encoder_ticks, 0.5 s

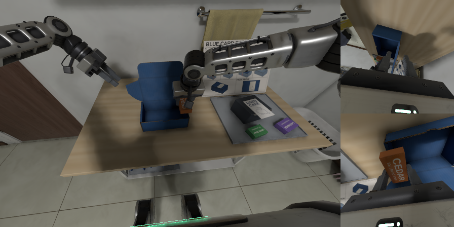R joints 102 31 -112 104 78 -67 74, 489 -107 120, 31 0 -95, -3 100 -1, 49. L joints 96 38 -98 61 130 -79 -70, 559 177 201, -6 -57 -82, 100 0 -7, 33. Torso joints 363. Base. Head -6 49. Camera 118 -8 474, 66 -7 -75, -10 -100 0
3205,2399,775,3226,2938,1286,2894,49,3136,2475,934,2737,3528,1150,1250,33,363,0,0,2048,1984,2603

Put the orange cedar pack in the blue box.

3161,2124,813,3014,2973,1262,2956,46,3138,2475,934,2738,3528,1149,1253,33,361,0,0,2048,1984,2603
